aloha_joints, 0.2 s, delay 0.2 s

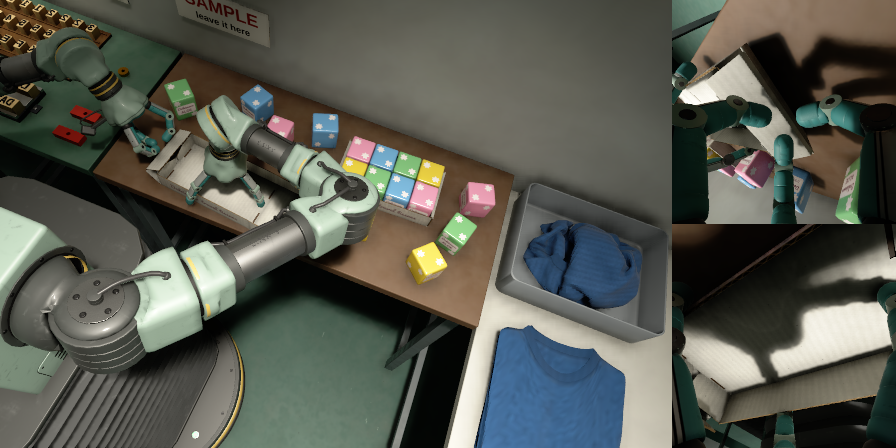R joints 77 38 -92 115 -132 94 25, 432 -126 21, 2 12 -99, -91 -40 -6, 142, tips 0 -86 144, 76 44 143, -76 45 143. L joints 54 34 -59 107 -127 94 119, 449 45 45, -6 -54 -84, 8 84 -54, 24, tips 0 20 133, 17 -10 133, -17 -10 133. Torso joints 394. Base. Camera 5 -469 907, 44 8 -90, 36 -93 9
[0.940, 0.585, -1.035, 1.870, -2.210, 1.634, 2.072, 0.17, 0.000, 0.020, 0.133, 0.017, -0.010, 0.133, -0.017, -0.010, 0.133, 1.338, 0.666, -1.603, 2.008, -2.296, 1.637, 0.442, 1.00, 0.000, -0.086, 0.144, 0.076, 0.044, 0.143, -0.076, 0.045, 0.143, 0.394, 0.000, 0.000, 0.000]

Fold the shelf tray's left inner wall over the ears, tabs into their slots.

[0.909, 0.571, -1.017, 1.867, -2.210, 1.600, 2.082, 0.17, 0.000, 0.020, 0.133, 0.017, -0.010, 0.133, -0.017, -0.010, 0.133, 1.303, 0.689, -1.585, 2.006, -2.284, 1.588, 0.428, 0.99, 0.000, -0.080, 0.147, 0.061, 0.034, 0.150, -0.070, 0.040, 0.146, 0.393, 0.000, 0.000, 0.000]
